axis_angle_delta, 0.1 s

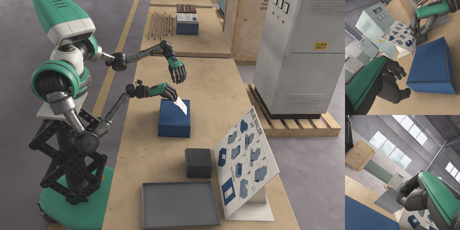R 560 -37 185, 79 -2 -61, 61 -1 79, 0, tips 15 42 124, 21 53 125, 4 53 125, -12 49 121, -28 51 110. L 572 166 171, 16 -30 -94, -44 83 -34, 30, tips 15 -24 124, 21 -69 126, 4 -69 125, -13 -70 122, -27 -72 110. Base. Camera 527 -1405 1012, 2 83 -56, 100 0 4

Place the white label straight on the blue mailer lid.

right position: -0.3 1.0 -1.2; rotation: -0.13 -0.98 0.13 7.7; thumb: 0.2 0.8 -0.3; index: 0.0 -0.5 -0.2; middle: 0.0 -0.4 -0.2; ring: -0.1 0.1 0.0
left position: 0.0 0.0 0.1; gripper: 3.0; thumb: 0.0 0.0 0.0; index: 0.0 0.1 0.0; middle: 0.0 0.0 0.0; ring: 0.0 0.0 0.0; little: 0.0 0.0 0.0
base: 0.0 0.0 0.0
